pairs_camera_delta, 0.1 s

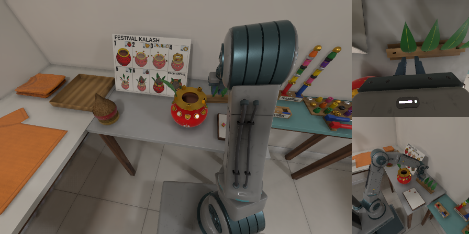R 211 -132 742, 1 47 88, 100 1 -1, 22. Base. Camera 558, 0 -64 -77

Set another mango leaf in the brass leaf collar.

position x=-1 y=+4 z=+10 rotation rx=+0.0 ry=+0.0 rz=-0.1 | base forward=+0 left=+0 turn_left=+0.0
